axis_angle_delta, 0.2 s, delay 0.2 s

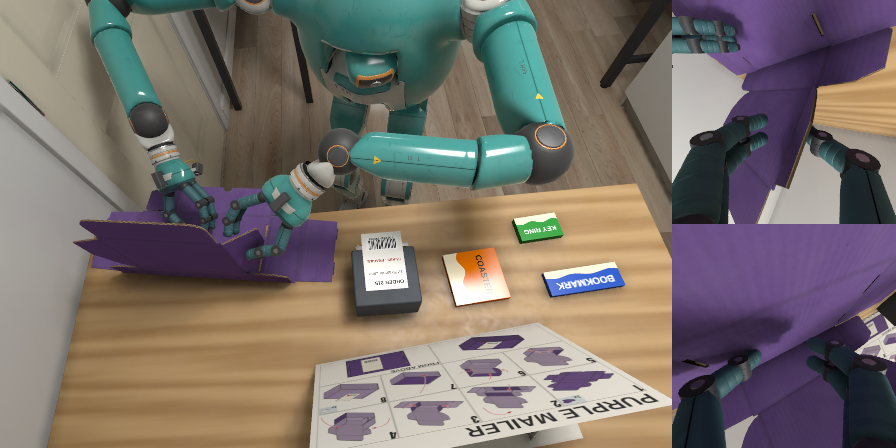R 558 -255 32, 63 50 -60, -25 86 45, 49, tips 0 -33 145, 12 33 147, -12 33 147. L 601 -87 153, 59 -62 -52, 51 78 -36, 35, tips 0 27 145, 12 -25 146, -12 -26 146. Base. Camera 820 199 789, -41 -19 -89, -29 95 -8

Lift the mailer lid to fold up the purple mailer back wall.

right position: -0.1 -0.1 -1.0; rotation: 0.32 0.94 -0.15 1.4; gripper: 6.4; thumb: 0.0 -1.5 0.2; index: 0.0 0.0 0.0; middle: 0.0 0.0 0.0
left position: -6.7 -1.4 -1.8; rotation: 0.30 -0.68 -0.67 16.2; gripper: 3.0; thumb: 0.0 -0.5 -0.1; index: 0.0 0.0 0.0; middle: 0.0 0.0 0.0
base: 0.0 0.0 0.0
